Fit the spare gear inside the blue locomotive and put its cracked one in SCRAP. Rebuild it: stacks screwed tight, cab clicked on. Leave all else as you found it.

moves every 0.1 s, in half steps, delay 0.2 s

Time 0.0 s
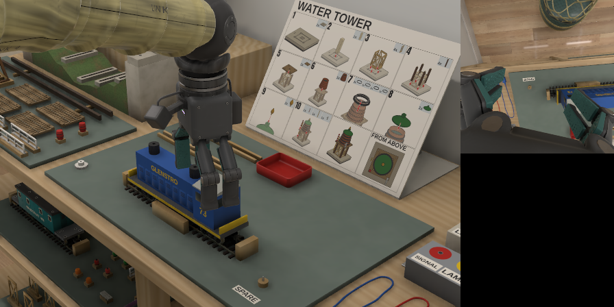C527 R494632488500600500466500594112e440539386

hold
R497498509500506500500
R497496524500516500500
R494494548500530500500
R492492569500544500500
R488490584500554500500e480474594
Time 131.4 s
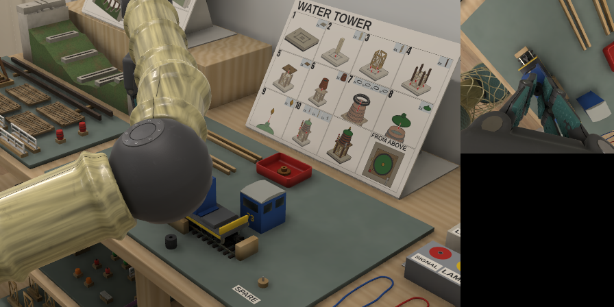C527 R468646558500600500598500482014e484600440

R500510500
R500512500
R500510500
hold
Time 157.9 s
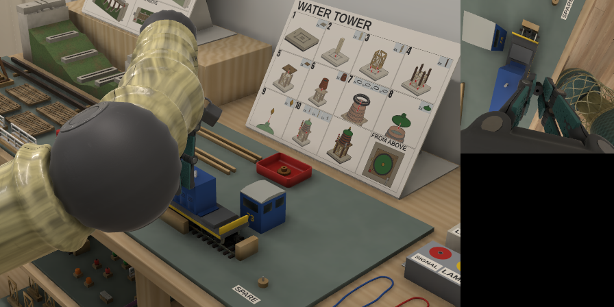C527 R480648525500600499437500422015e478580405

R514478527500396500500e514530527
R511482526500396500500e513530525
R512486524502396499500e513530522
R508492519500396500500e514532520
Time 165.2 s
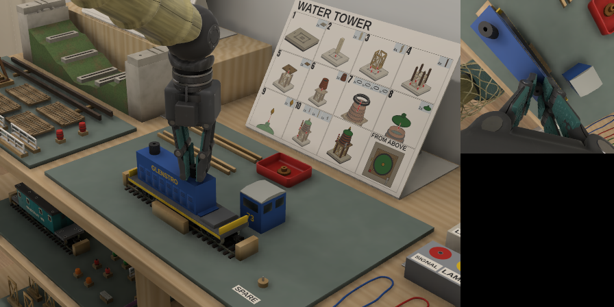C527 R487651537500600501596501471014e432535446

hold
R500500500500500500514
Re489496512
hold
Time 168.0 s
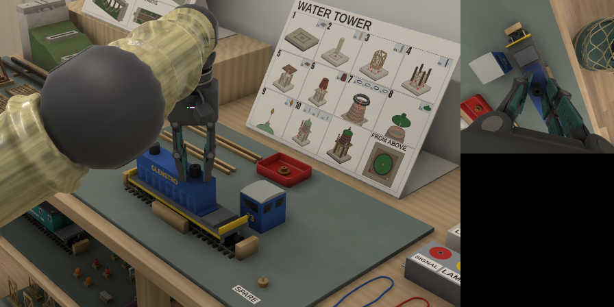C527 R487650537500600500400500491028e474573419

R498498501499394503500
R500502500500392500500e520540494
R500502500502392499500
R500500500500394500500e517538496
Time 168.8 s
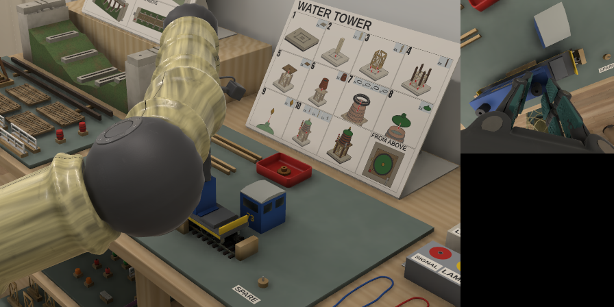C527 R487650536500600500512500401028e483589416

R500500500500394500500e512534499
R500500500500394500500e510532500
R500498500500426500500
R500500500500468500500
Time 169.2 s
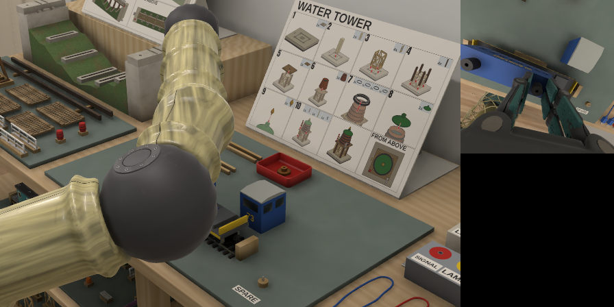C527 R487650537500600500580500439028e486597416

hold
hold
R498500501500502500472
hold
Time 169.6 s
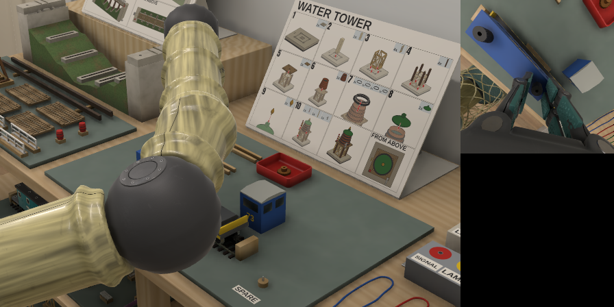C527 R487650536500600500595500470028e486599416

R500498500500500500500
hold
hold
R500498500500532500500e498494501
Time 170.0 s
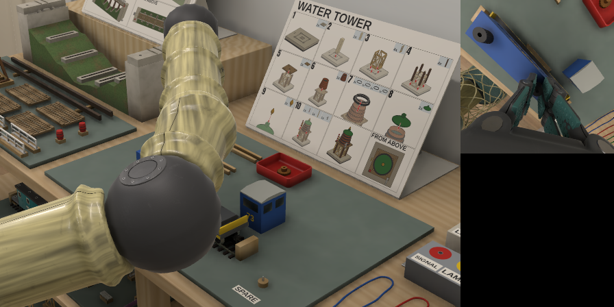C527 R487650537500600500595500469014e486599416

R500498500500576500500
R500498500500600500500e490472500
R500500500499606498500e490474500
R500500500499606498500
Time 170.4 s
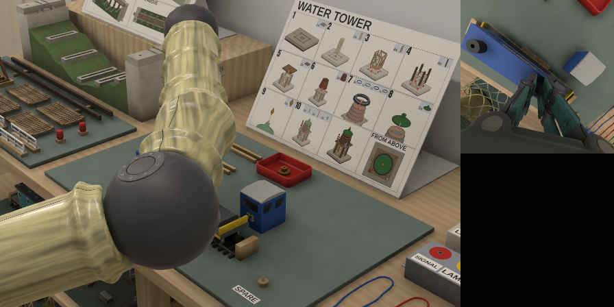C527 R487650537500600500584500445014e486597416

R500500500499608498500e487466502
R500500500499608498500
R500500500497606499500e485464503
R500500500497606499500e485466506
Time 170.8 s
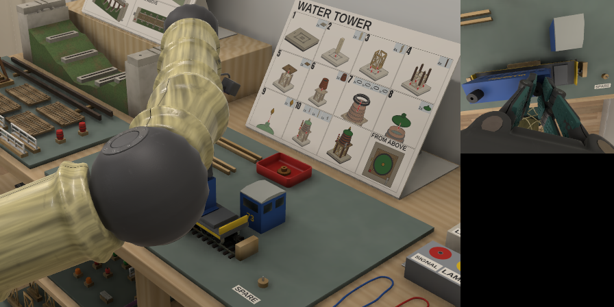C527 R487650537500600500519500402014e483591416

R500500500497608499500
R500500500497608499500e480460506
R500500500497606499500
R499500498497606499500e478460510
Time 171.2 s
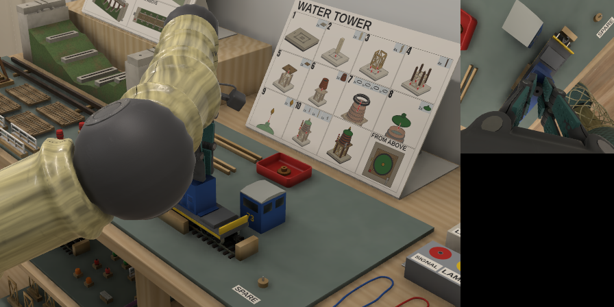C527 R487650537500600500443500418014e480583417

R499500498497608499500
R499500498497608499500e475458513
R500500500497606499500
R500500500498606501500e471458515
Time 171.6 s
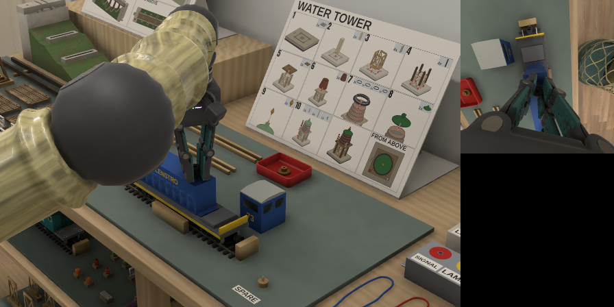C527 R487651537500600500401500484014e475574418

R499500498498608501500
R499500498497608499500e467456518
R499500498497606499500
R500500500498606501500e461454525
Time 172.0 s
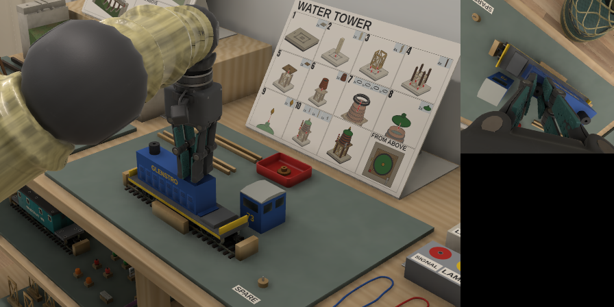C527 R487651537500600501420499560014e469564421

R500500500498608501500e458454527
R500500500498608501500
R500500500497606499500e452454533
R498500501497606499500
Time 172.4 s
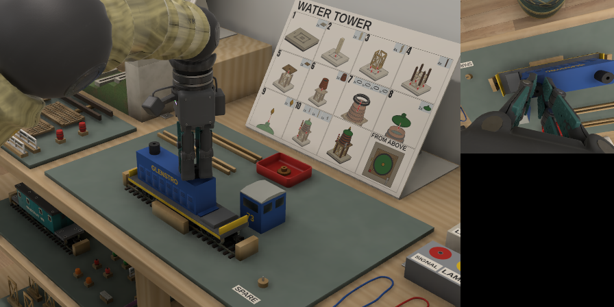C527 R487651537499600501487499599014e460555425

R498500501498606501500e447456539
R498500501497606499500e445458543
R500500500497608499500
R500500500497608499500e436462552
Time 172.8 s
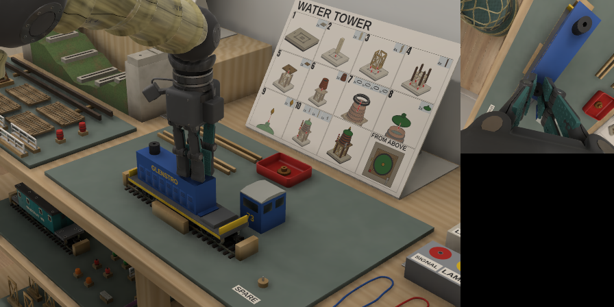C527 R487651537499600501562500578014e449545433

R498500501497606499500
R498500501498606501500e434470556
R498500501497606499500
R500500500497574499500e452486543
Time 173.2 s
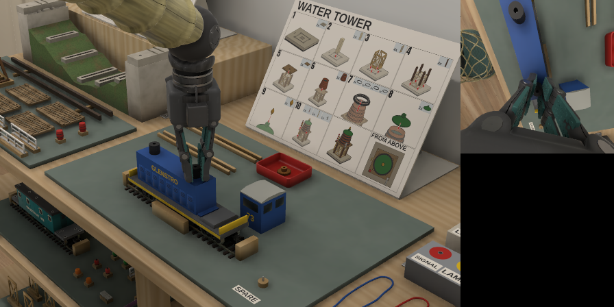C527 R487651537500600501600500510014e436537443

R500500500497532499500
hold
hold
R500498500500498500514
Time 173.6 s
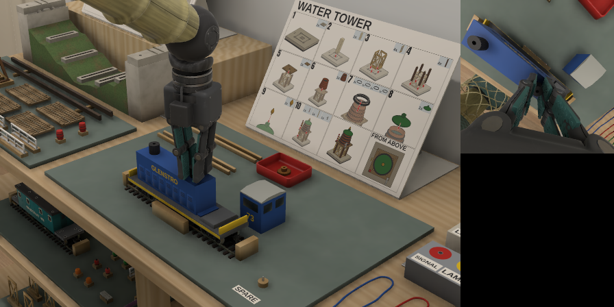C527 R487651537500600500590500457014e427533451

Re493498507
hold
hold
R500500500500488500500e493498507
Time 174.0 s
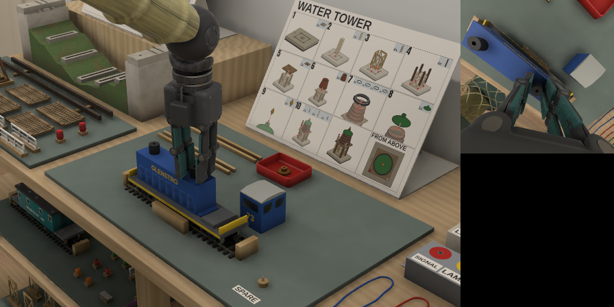C527 R487651537500600501590501457028e426533452

R500500500500454500500
R498500501500422500500
R502502499500404500500e559520449
R502502499500396500500
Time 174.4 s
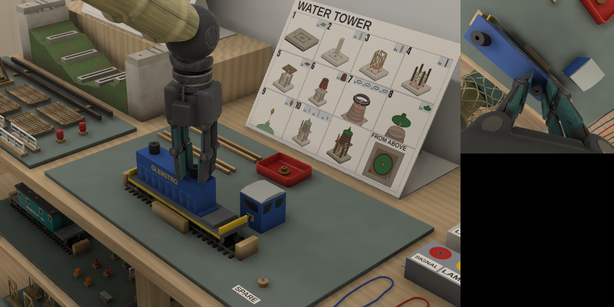C527 R487651537500600500596500471028e426533452

R499500498500394500500e568532443
R498500501500394500500
R502500499501394502500e565540450
R500500500501394502500e563544454
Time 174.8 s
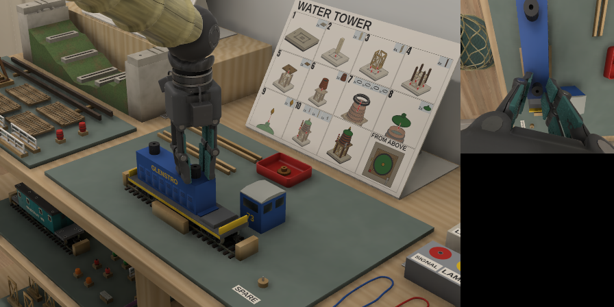C527 R487651537500600500589500545028e439538441

R500500500500394500500
R500500500500394500500e555546464
R498500501500392500500
R500502500501392502500e552550469
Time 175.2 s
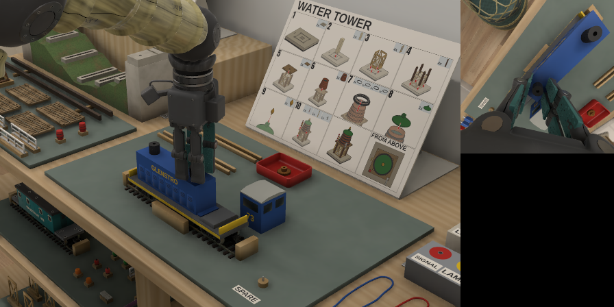C527 R487651537500600500530500595028e452547431

R498500501500394500500e548552471
R500500500500394500500
R500500500500394500500e538546481
R500500500500394500500
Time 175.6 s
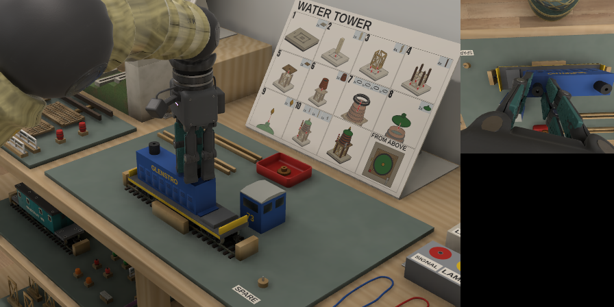C527 R487651537500600500452500588028e463557424

R500502500500394500500e536548485
R500500500498394501500
R500500500498394501500e529546489
R498500501501392502500
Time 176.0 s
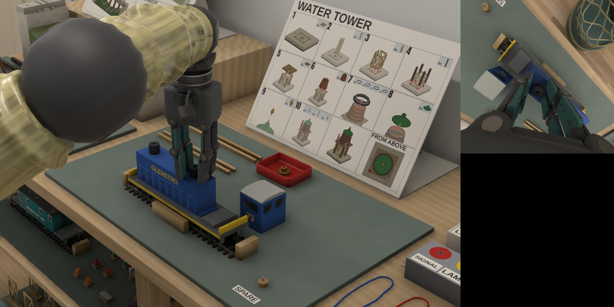C527 R487651537500600500404500527028e471567420

R498502501501392502500e526546489
R500500500500394500500
R500500500500394500500e521540492
R498500501500394500500
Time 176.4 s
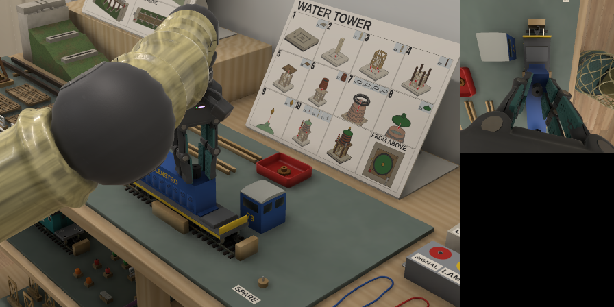C527 R487651537500600500414500449028e477577418

R500500500500394500500e520540494
R500500500501392502500
R500500500501392502500e518540497
R500500500500394500500
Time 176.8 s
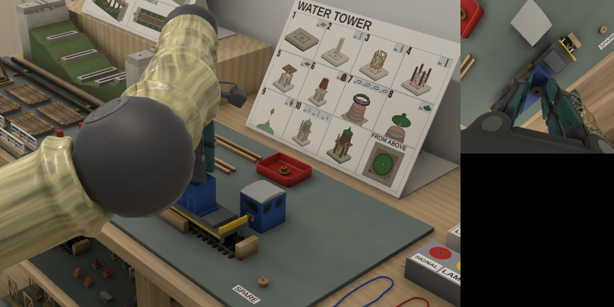C527 R487650537500600500476500403028e481585417

R498500501500394500500e513534498
R498500501500392500500e514536500
R500502500500392500500
R500500500500398500500e510530500
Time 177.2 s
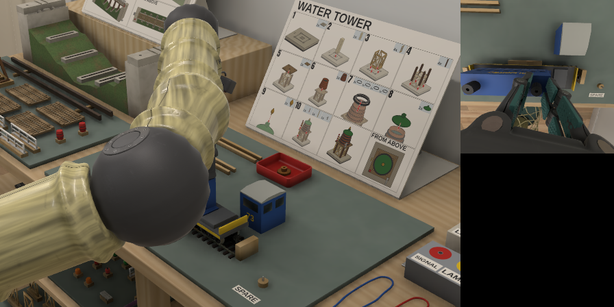C527 R487650537500600500553500415028e484593416

R497498499500434500500
hold
R500500500500496500500
hold
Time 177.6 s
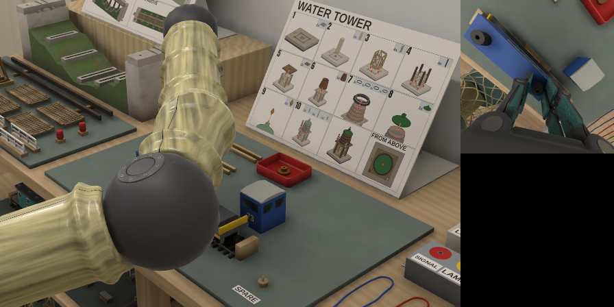C527 R487650536500600500595500468028e486599416

hold
R500500500498500501472
hold
hold
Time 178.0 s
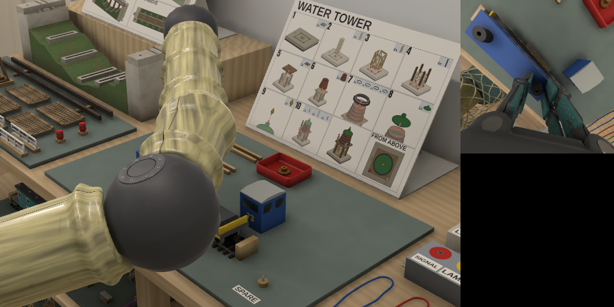C527 R487651536500600500595500470028e486599416

hold
R500500500502506499500
R500500500500542500500e498492497
R500500500500582500500
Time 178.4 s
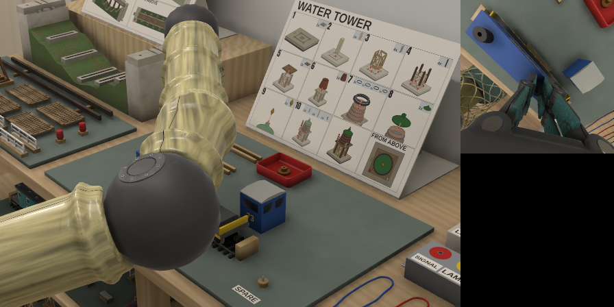C527 R487650537500600500595500470014e486599416

R500500500499602498500e490470500
R500500500499606498500
R500500500499608498500e487468502
R500500500499608498500
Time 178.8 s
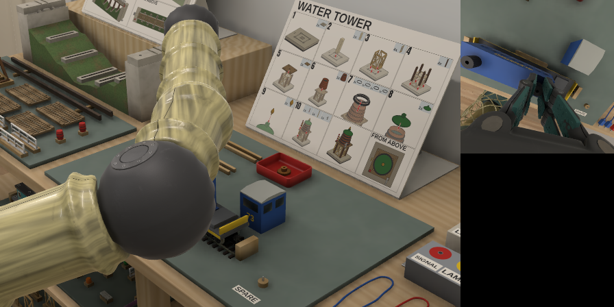C527 R487651537500600500569500427014e485595416

R500500500499606498500e485464503
R500500500497606499500
R500500500497606499500e483464507
R500500500497608499500
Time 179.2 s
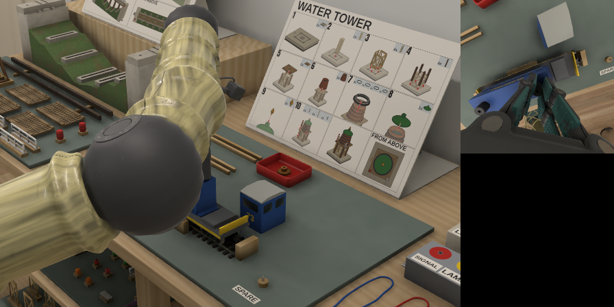C527 R487651537500600501496501400014e482588416

R500500500497608499500e480460509
R499500498497606499500
R499500498497606499500e476460512
R499500498497608499500
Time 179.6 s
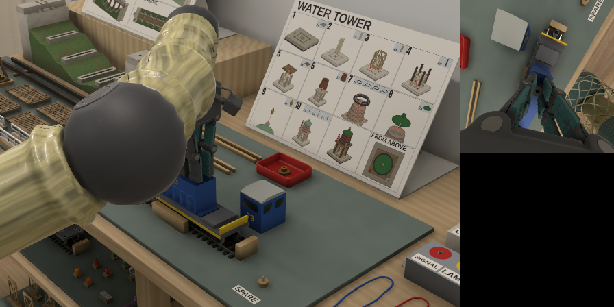C527 R487651537500600501425500434014e478579417

R500500500497608499500e473458517
R498500501497606499500
R500500500498606501500e469454519
R497500499498608501500e468456520
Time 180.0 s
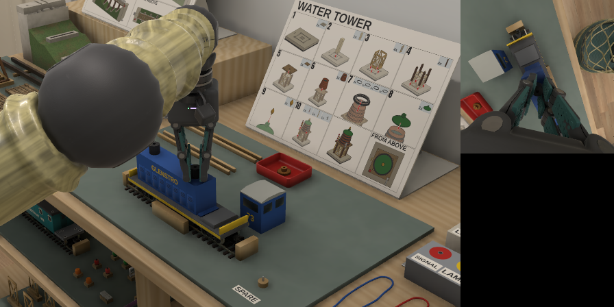C527 R487651537500600501400500508014e473570419

R497500499498608501500
R497500499498606501500e461454525
R497500499498606501500
R498500501498608501500e457456530
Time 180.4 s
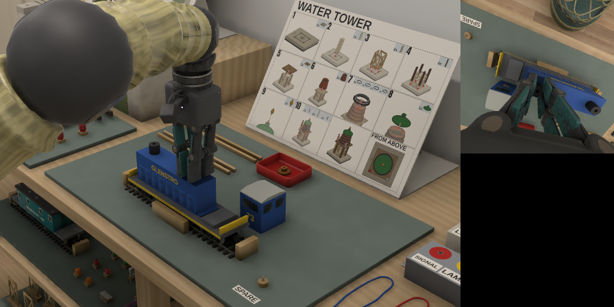C527 R487651537500600501436499577014e465560423

R498500501498608501500
R498500501498606501500e452456536
R498500501498606501500
R498500501498606501500e445458543
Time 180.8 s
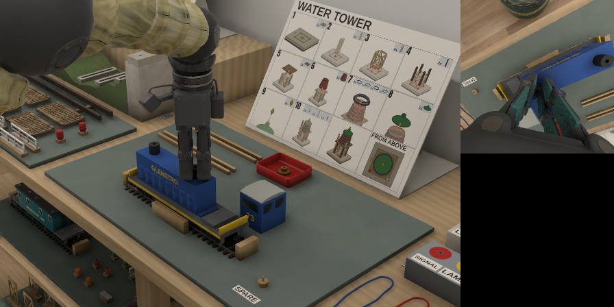C527 R487651537500600501511499599014e456550428

R498500501497606499500e443462544
R498500501497606499500
R498500501498608501500e436466555
R498500501497608499500e435470557
